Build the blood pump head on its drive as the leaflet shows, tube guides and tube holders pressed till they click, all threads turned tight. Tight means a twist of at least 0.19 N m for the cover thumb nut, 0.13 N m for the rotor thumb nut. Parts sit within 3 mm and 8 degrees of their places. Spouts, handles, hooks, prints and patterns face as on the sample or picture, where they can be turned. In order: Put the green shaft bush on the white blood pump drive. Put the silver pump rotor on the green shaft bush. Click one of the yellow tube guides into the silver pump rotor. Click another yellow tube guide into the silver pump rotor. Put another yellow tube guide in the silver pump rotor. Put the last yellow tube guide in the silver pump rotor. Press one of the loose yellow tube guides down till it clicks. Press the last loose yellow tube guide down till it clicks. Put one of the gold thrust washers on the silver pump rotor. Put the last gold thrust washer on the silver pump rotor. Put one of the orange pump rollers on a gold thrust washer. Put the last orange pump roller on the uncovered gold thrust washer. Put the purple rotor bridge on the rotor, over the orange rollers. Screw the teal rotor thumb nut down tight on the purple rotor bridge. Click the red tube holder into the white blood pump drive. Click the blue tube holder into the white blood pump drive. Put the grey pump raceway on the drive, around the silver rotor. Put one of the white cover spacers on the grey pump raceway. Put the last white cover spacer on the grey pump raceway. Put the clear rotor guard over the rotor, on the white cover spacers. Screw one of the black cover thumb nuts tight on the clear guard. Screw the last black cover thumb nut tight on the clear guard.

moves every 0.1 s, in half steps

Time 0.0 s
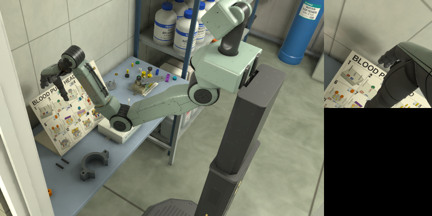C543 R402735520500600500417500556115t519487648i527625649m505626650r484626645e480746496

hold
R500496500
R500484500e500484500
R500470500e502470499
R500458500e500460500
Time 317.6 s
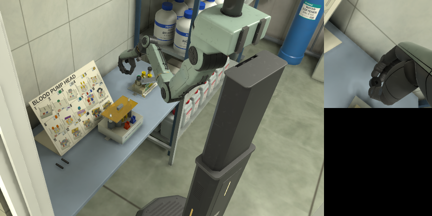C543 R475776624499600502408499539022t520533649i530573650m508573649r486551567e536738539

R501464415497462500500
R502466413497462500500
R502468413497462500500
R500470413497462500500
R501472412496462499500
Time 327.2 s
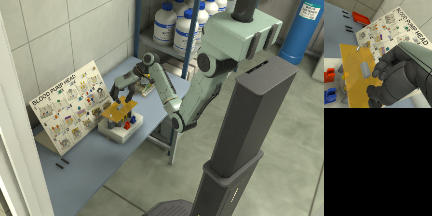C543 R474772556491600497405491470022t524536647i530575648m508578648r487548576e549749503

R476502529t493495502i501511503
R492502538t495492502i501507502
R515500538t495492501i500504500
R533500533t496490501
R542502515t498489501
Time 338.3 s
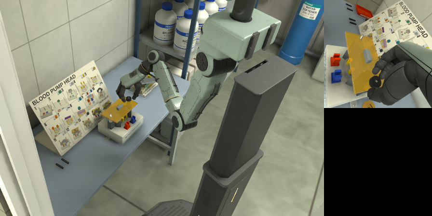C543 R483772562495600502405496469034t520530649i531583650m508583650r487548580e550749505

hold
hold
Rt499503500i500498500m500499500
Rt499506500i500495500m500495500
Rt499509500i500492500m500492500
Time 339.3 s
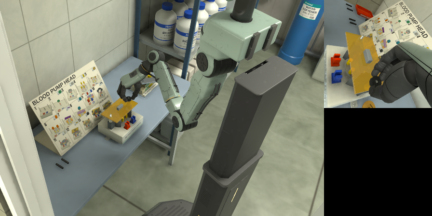C543 R483772562495600502405496469021t519536649i531576650m508577650r487548578e550749505

R500500500500502500500t503528491i498488496m499488495
R500500500498528499500t503526491r500500496
R498500499497560500500r500500497
R500500500499576502500t505529489i498487495m500486494r500500497
R499500502499578502500t507533487i498485495m500484493r500501497
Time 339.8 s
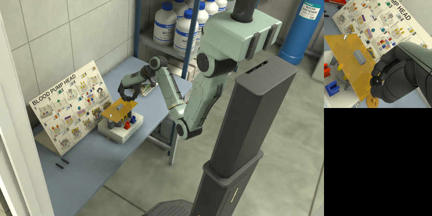C543 R483772561496600502401496514020t516538648i531575650m508578650r487548573e555751495

R499500502499574502500t508535486i497484494m499481492r500501497
R500498503499570502500r500501497
R500498503499568502500t511535486r500501497
R502500504499568502500
R503500505499566502500
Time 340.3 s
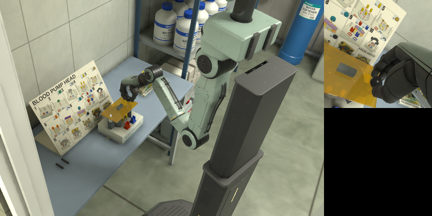C543 R483772561496600502430496572019t512538648i531573649m508578650r487550568e561752483

R503498505499562502500t515535486i497486495m499480491r500502499
R503498505499558502500
R505498507497552500500t518535486
R502498504497538500500
R502498501500520500500t519535486i496484494m498482492
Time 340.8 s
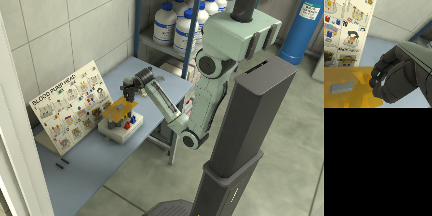C543 R483772562495600502467496594018t511538648i532574650m509576650r487552567e560752483

hold
Rt520536485
R502498501498502499500
Rt521536485i496483493m499484492
hold
Rt514522493i497489496m500490496
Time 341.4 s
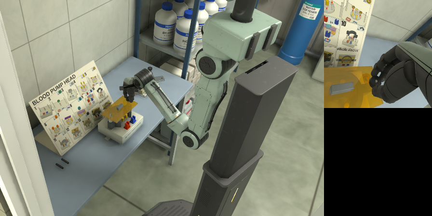C543 R483772561496600502468496595017t513539648i532575649m507575649r487552567e560752483

Rt502504499i499498500m500498500
Rt499500500i500501500m500501500
R502496501t499500500
Rt500500499i500501500m500501500
R500496500m500501500
Rt500497500i500503500m500504500
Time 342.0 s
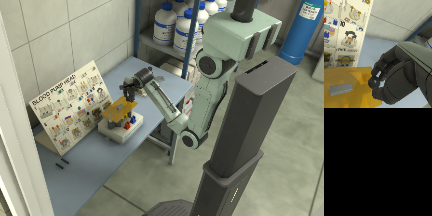C543 R483771562496600502469496595023t512535648i532578650m507577650r487552567e560752484

Rt504492500i499508499m500508500r500498505
Rt506491501i499508500m501508500r500499506
Rt506495500i499504500m501504500r500499506
Rr500499506
R500498500t502499500i499500500m500501500r500498505
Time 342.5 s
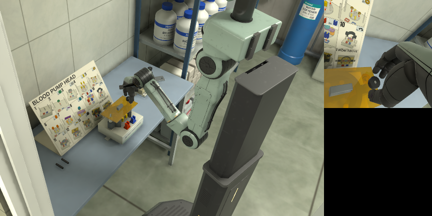C543 R483771562496600502469497595038t518528648i531585650m508585650r487550575e560752484

R500494500r500498505
R500486500
R497474497
R486466491
R467468475500496500500
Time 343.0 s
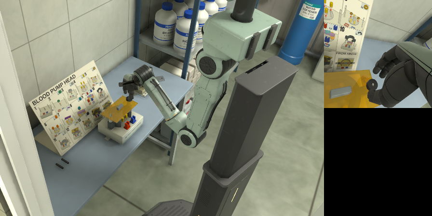C543 R482766561496600502469496595040t519527648i530585650m508586650r487548580e557752486

R447474458498492499500
R431484442498490499500
R426492430500486500500
R427500423498484499500
R429504422498484499500
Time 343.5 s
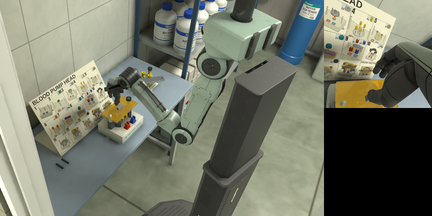C543 R466762546496600502460497592040t519527648i530585650m508586650r487548580e549751488

R432508422498484499500
R433512421498484499500
R435516419499484502500
R435516419499484502500
R436518418498484499500
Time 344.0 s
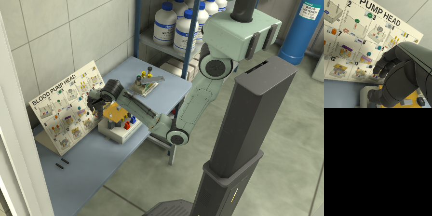C543 R445766521498600502446497584040t519527648i530585650m508586650r487548580e541750485

R435520419497484500500
R435524422497484500500
R435526422500484500500
R434528423500482500500
R434530426497482500500
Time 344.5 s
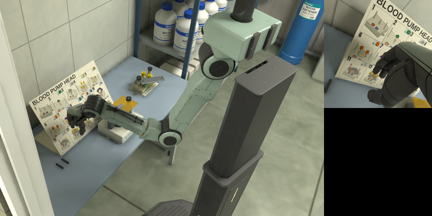C543 R429772501499600501434498575040t519527648i530585650m508586650r487548580e531747481

R430532431497484500500
R426534435499482502500
R422536440499482502500
R420538446499484502500
R417540459500484500500
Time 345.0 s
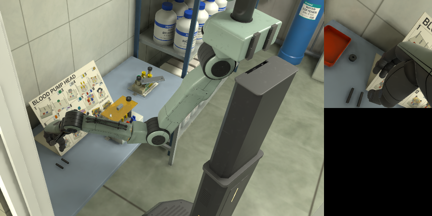C543 R406782481500600501422500562040t519527648i530585650m508586650r487548580e516741476

R417540472499486502500
R424536488499492502500
R431532502
R437528513
R446524520
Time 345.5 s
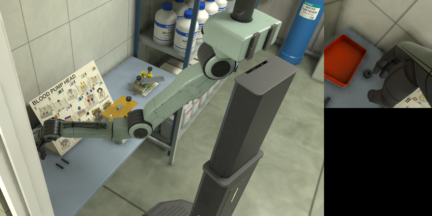C543 R387792477501600501418501557040t519527648i530585650m508586650r487548580e497729474

R453524525
R460526526
R474528522
R487524515
R495512509
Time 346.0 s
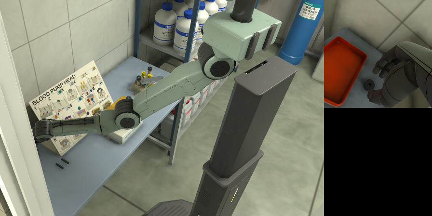C543 R376800482501600501418500557040t519527648i530585650m508586650r487548580e486718475

R499502504
hold
hold
hold
R501510498
